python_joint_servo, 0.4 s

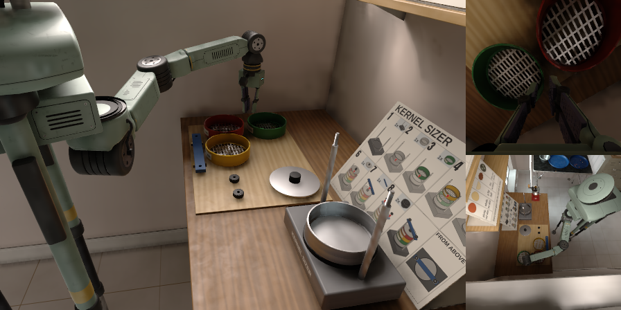R joints -58 99 84 63 84 99 141, 800 281 93, 0 0 -100, -55 83 0, 20. Torso joints 577. Base. Camera 176 -667 593, 42 73 -54, 87 -50 1
arm.servo_j([-1.011, 1.735, 1.473, 1.097, 1.471, 1.732, 2.454])
arm.gripper.move(0.020)
torso.move(0.577)
base.move(0.000, 0.000, 0.000)

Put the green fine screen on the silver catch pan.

arm.servo_j([-1.025, 1.683, 1.503, 1.136, 1.500, 1.679, 2.437])
